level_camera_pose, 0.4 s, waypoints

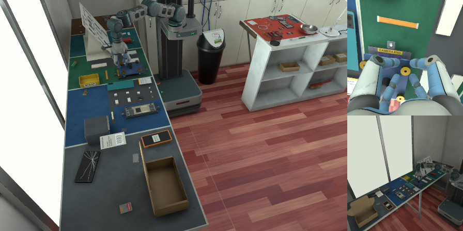R -352 882 1363, 0 100 0, 35 0 94, 40, tips 0 -32 157, 29 0 157, 0 28 156, -31 0 157. Base. Camera 933, 0 71 70, 100 0 0
R412721591500600500535500594040t500500500i500500500m500500500r500500500 B500500500

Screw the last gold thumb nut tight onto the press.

R412721591500600500535500594034t500506499i495500498m500496499r506500498
